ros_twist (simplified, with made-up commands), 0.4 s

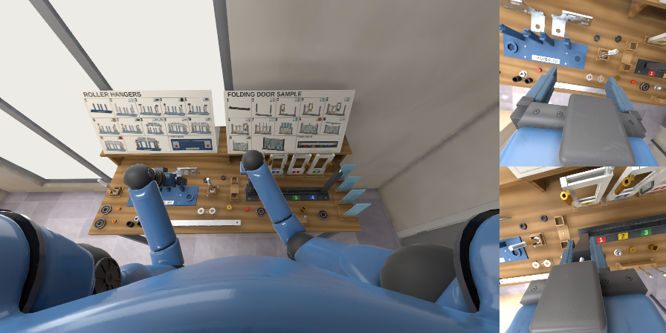R 519 -9 235, 34 1 -94, 1 -100 0, 28. L 438 320 294, 39 0 -92, 0 -100 0, 94. Base. Head 0 58. Camera 100 0 956, 53 0 -85, 0 -100 0

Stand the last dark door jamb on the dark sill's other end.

right_twist: {linear: {x: -0.001, y: 0.000, z: -0.023}, angular: {x: 0.00, y: -0.02, z: 0.00}}
right_gripper: {position: 0.000}
left_twist: {linear: {x: 0.000, y: 0.000, z: 0.000}, angular: {x: 0.00, y: 0.00, z: 0.00}}
left_gripper: {position: 0.094}
cmd_vel: {linear: {x: 0.000, y: 0.000}, angular: {z: 0.000}}
head: {pan: 0.00, tilt: 0.00}
